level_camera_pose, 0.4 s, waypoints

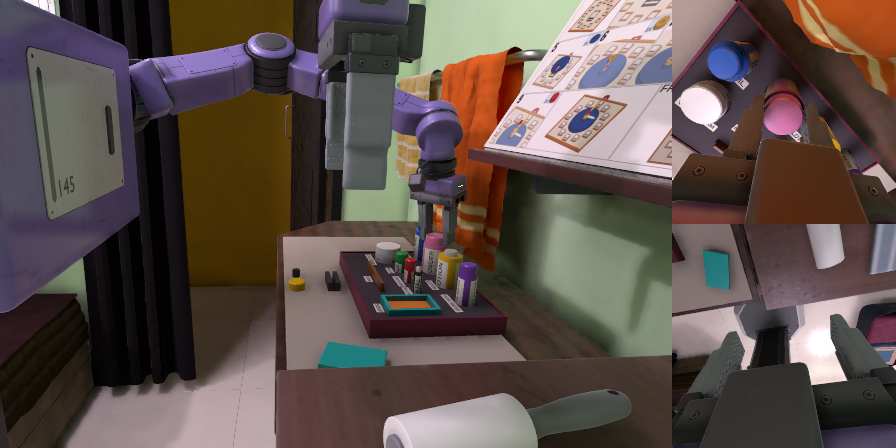R 14 36 337, 0 100 0, 14 0 -99, 94. L 208 219 802, 13 98 12, 69 0 -72, 40. Base. Camera 333, 1 25 97, 100 -4 0
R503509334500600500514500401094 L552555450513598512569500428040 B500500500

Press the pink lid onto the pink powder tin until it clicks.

L552554450512598512569500428030
